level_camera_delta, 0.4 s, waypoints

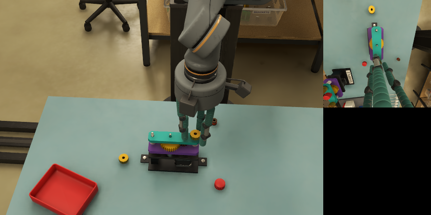R 62 736 551, 0 100 0, -59 -1 81, 35. Base. Camera 857, -2 76 65, 100 2 0

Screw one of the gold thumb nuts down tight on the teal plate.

R499500500500397499500
